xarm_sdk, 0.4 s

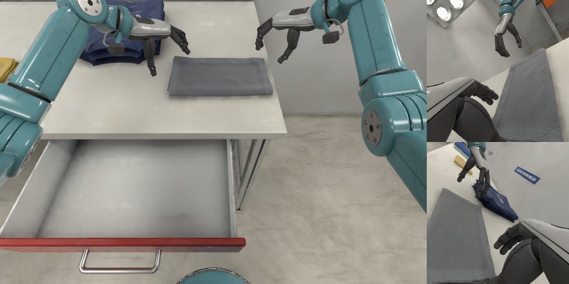R 734 -162 881, 14 20 -97, 55 80 24, 57, tips 15 11 124, 21 83 126, 4 83 126. L 700 122 877, 14 -18 -97, -59 77 -23, 96, tips 16 9 124, 21 -103 125, 4 -103 125. Base. Head 0 56. Camera 197 0 1217, 56 0 -83, 0 -100 0
right.set_servo_cartesian([734.5, -161.8, 881.3, 166.0, 0.0, 145.4])
right.set_gripper_position(505)
right.move_thumb(14.7, 10.6, 124.3)
right.move_index(21.0, 82.8, 125.5)
right.move_middle(3.6, 82.6, 125.7)
left.set_servo_cartesian([700.3, 121.9, 876.9, -166.9, -0.2, -142.5])
left.set_gripper_position(850)
left.move_thumb(15.5, 9.5, 123.6)
left.move_index(21.4, -103.3, 125.0)
left.move_middle(4.4, -103.2, 125.1)
base.move(0.0, 0.0, 0.0)
head.move(0.1, 56.0)

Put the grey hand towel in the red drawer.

right.set_servo_cartesian([737.6, -158.9, 872.5, 168.4, -0.2, 145.7])
right.set_gripper_position(509)
right.move_thumb(14.8, 10.7, 124.3)
right.move_index(21.0, 82.4, 125.5)
right.move_middle(3.6, 82.8, 125.7)
left.set_servo_cartesian([721.3, 121.5, 870.7, -169.0, 0.2, -143.5])
left.set_gripper_position(758)
left.move_thumb(15.1, -0.8, 126.0)
left.move_index(21.3, -97.6, 126.6)
left.move_middle(4.4, -99.4, 126.1)
base.move(0.1, 0.0, 0.0)
